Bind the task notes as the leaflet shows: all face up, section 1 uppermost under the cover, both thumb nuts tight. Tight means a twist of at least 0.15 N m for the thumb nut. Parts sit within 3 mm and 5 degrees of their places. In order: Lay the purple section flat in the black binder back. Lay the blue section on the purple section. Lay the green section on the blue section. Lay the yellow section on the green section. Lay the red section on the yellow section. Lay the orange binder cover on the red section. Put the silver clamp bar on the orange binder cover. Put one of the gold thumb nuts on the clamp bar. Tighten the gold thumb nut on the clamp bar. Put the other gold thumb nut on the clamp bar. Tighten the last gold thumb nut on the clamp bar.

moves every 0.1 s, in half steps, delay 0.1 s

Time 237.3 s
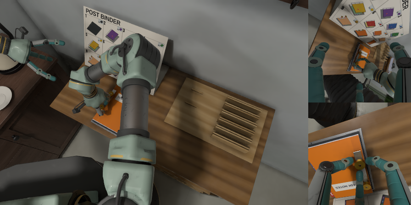C567 R434703331501600499461501592033t500475647i521512646m479512647e488599322 L394657364570571512557435550142t500582647i571459647m429459647e328617290

R502496498500438500500
hold
hold
hold
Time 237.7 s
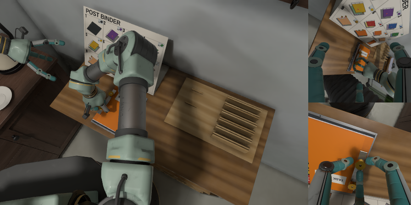C567 R434703331501600500425501566033t500475647i521512646m479512647e486597322 L394657364570571512557435550142t500582647i571459647m429459647e328617290

hold
Rt500505500i496498500m504497500
R500498498t500506500m505497500
Rt500506500i496498500
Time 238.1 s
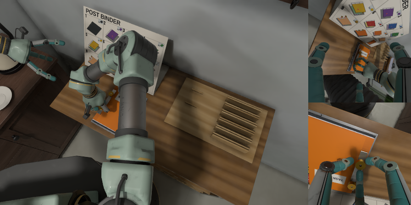C567 R434703331501600499424501565029t500478647i520511647m481511647e486597322 L394657364570571512557435550142t500582647i571459647m429459647e328617290

Rt500502499i498499499m503499499
Rt500505497i493496496m507496496
Ri493497497
Rt500503499i495497498m503498498
Rt500505498i492496497m506496497
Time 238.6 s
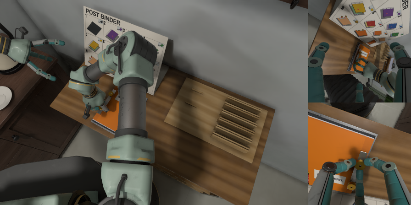C567 R434703331501600499424501565021t500482646i517509646m485509645e486598322 L394657364570571512557435550142t500582647i571459647m429459647e328617290

R502496498500508500500t500507497i489494495m509495496
R502496498500546500500t500508496i488494494m510494495
R502498498502590500500m509495495
R502496498502624500500t500507497i489495495
R502496498502642500500m508495496
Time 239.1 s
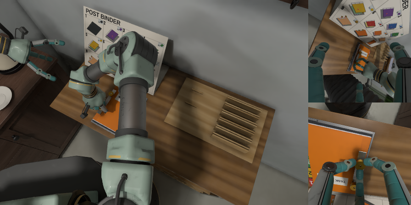C567 R434703331501600499437501578019t500482645i517509646m486508645e486598322 L394657364570571512557435550142t500582647i571459647m429459647e328617290

R502496498502648500500t500508496i488495494m509494495
R502496498502650498500t500510495i486494493m511493494
R502496498502650498500t500511495i485493492m512493493
R502496498502650498500t500512494i484492491m514492492
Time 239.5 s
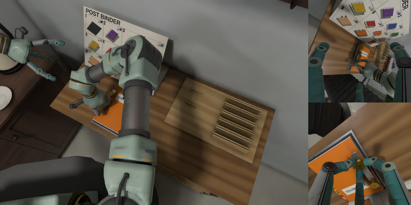C567 R434703331501600499509501600019t500482645i517508645m486508645e489602322 L394657364570571512557435550142t500582647i571459647m429459647e328617290

R502496498502650500500
R502496498502650500500
R504496498502650500500i484493492
R504496498502650498500
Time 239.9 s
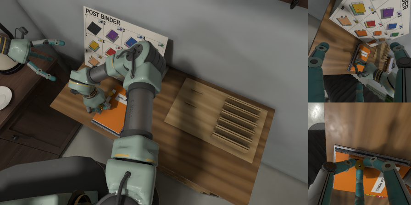C567 R433703331501600499578500562019t500482645i517508645m486508645e492606322 L394657364570571512557435550142t500582647i571459647m429459647e328617290

R504496498502650498500
R504496498502650498500t500513494i484494492
R504496498502652498500
R504496498502652498500
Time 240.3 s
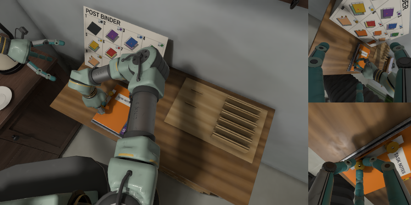C567 R433703331501600499599499486019t500482645i516507645m486508645e495611321 L394657364570571512557435550142t500582647i571459647m429459647e328617290

R504496498502652498500
R504496498502650498500
R504496498502650498500
R504496498502650498500
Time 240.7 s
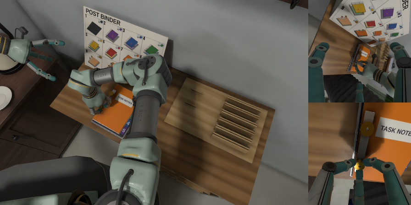C567 R433703331501600499558499418018t500482645i515508645m485508645e497617319 L394657364570571512557435550142t500582647i571459647m429459647e328617290

R504496498502650498500t500511495i486494493m515491491
R504496496502650500500
R504496496502650500500
R504496496502650500500t500510496i487493493m514491492
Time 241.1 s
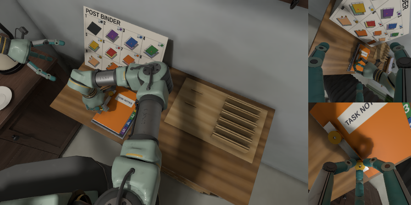C567 R433703331501600499481500402019t500483645i515509645m485508645e499624317 L394657364570571512557435550142t500582647i571459647m429459647e328617290

R504496496502650498500
R504496498502650498500t500509496
R502496498502650498500i488493493m513492492
R502496498502650500500t500508496i488493494m512492493
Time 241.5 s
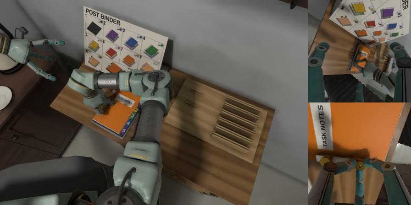C567 R433703331501600500422501438019t500483646i515509646m485508645e500631315 L394657364570571512557435550142t500582647i571459647m429459647e328617290

R502496496502650500500
R502496496502644500500i488494494
R502496498500606500500t500507497
R502496498500562500500
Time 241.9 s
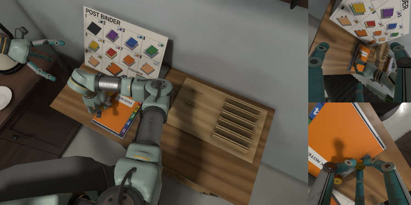C567 R434703331501600500403501524019t500483646i516509646m486509645e501638312 L394657364570571512557435550142t500582647i571459647m429459647e328617290

Rt500506497i490495495m509494495
Rt500507497i488495494m510493494
Ri488494494
Rm511493494
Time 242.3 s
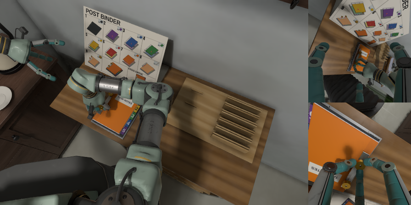C567 R434703331501600499413501549019t500483646i517509646m486509645e500641310 L394657364570571512557435550142t500582647i571459647m429459647e328617290

Rt500506497i491496495m508494495
Rt500502499i497499499m503498499
Rt500499500i501500500m499500500
Rt500498500i502501500m498501500
Rt500497500i502502500m497502500
Rt500497500i502502500
Rm498501500
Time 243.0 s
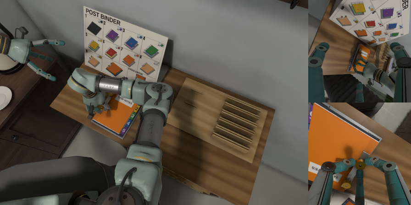C567 R434703331501600499413501549024t500480646i519510646m484510645e500640310 L394657364570571512557435550142t500582647i571459647m429459647e328617290

Rt500498500m498501500
Rt500498500m497501501
hold
R500498496500492500500t500498501m498501501
R500498496500456500500i501501500
R500498498500412500500
